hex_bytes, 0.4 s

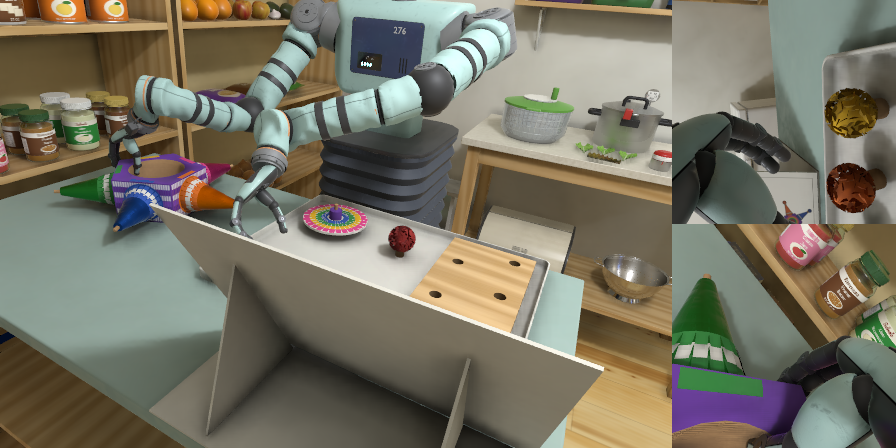R -459 393 995, 0 100 0, -92 0 39, 35, tips 13 15 104, 18 63 105, 3 63 105. L -100 378 691, 43 75 -51, 77 -1 63, 59, tips 12 -3 104, 18 -75 105, 3 -75 105. Base. Camera 470, 3 45 89, 100 -6 0

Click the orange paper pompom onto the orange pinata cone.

800800800800800800C2D8008008008008008008008008008067F581E80080080044E800800800800800800800800800800800800
